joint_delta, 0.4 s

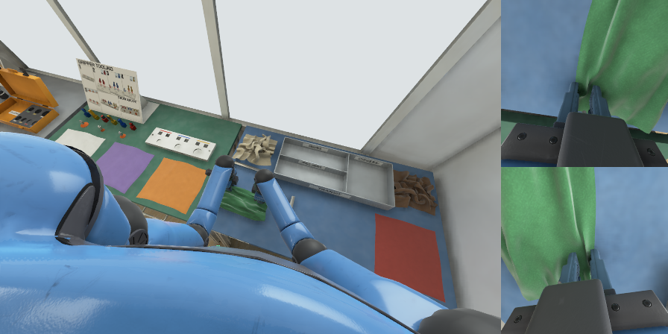R joints -39 18 64 0 -82 -50, 437 69 13, 0 0 -100, 100 -2 0, 20. L joints 4 4 83 0 -87 -95, 454 239 13, 1 0 -100, -100 2 -1, 20. Torso joints 806. Base. Camera 93 19 896, 49 15 -86, 29 -96 0

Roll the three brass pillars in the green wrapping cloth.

R502505488502501498494 L500501496500504500494 B500500500
